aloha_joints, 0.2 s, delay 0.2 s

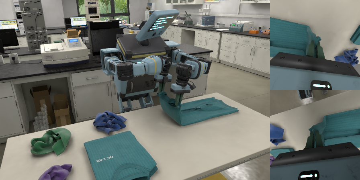R joints 120 6 -88 113 96 -98 108, 333 18 955, 0 -13 -99, 1 99 -13, 6. L joints 111 15 -78 81 87 -93 -115, 546 17 955, 0 -14 -99, 0 -99 14, 7. Torso joints 405. Base. Camera 1528 -646 1516, -86 34 -37, 38 93 -3
[1.945, 0.260, -1.359, 1.415, 1.514, -1.616, -2.001, 0.06, 2.091, 0.102, -1.539, 1.978, 1.676, -1.711, 1.886, 0.06, 0.405, 0.000, 0.000, 0.000]

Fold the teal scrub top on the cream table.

[1.944, 0.262, -1.358, 1.416, 1.514, -1.614, -2.000, 0.04, 2.092, 0.100, -1.539, 1.976, 1.677, -1.712, 1.887, 0.04, 0.405, 0.000, 0.036, 0.000]
